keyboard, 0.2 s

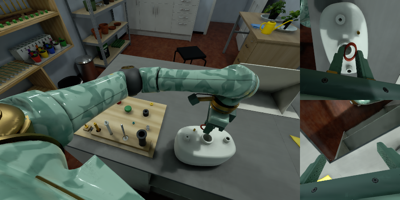R 368 409 -57, 0 100 0, -82 0 57, 110. L 210 410 245, 0 100 1, 40 -1 92, 26. Base. Head 35 47. Camera 597, 0 74 68, 100 0 0

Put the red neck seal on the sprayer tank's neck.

L> d14 f16 s13 e1 x1
